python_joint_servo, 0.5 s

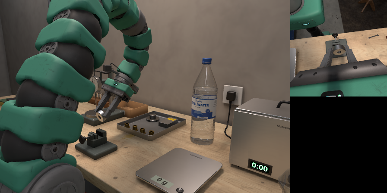R joints -9 12 -12 19 37 34 8, 372 254 130, -66 9 -74, -3 99 15, 39. Torso joints 339. Camera -90 -361 370, 72 65 -24, 67 -74 0
arm.servo_j([-0.157, 0.216, -0.217, 0.339, 0.647, 0.601, 0.138])
arm.gripper.move(0.039)
torso.move(0.339)

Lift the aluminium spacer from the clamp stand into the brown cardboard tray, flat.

arm.servo_j([-0.185, 0.196, -0.171, 0.349, 0.630, 0.513, -0.097])
arm.gripper.move(0.029)
